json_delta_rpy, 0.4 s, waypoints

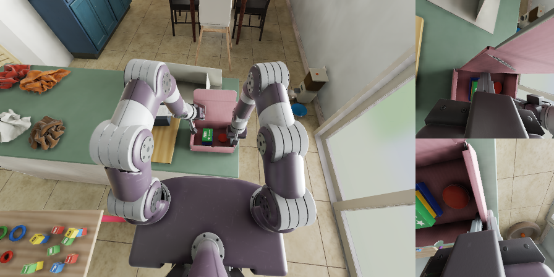R 406 -118 52, -12 1 -99, 0 -100 -1, 13. L 508 59 132, 42 -38 -83, -8 -92 38, 0. Base. Head 3 62. Camera 9 3 839, 47 2 -88, 5 -100 0

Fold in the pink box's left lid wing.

{"right": {"position": {"x": -1.1, "y": 0.1, "z": 0.1}, "rotation": {"roll": -0.1, "pitch": 0.0, "yaw": 0.6}, "grip": 0.10}, "left": {"position": {"x": -68.2, "y": 6.0, "z": -2.9}, "rotation": {"roll": 6.7, "pitch": -2.1, "yaw": 1.8}}, "base": {"forward": 0.0, "left": -0.2, "turn_left": 0.0}}
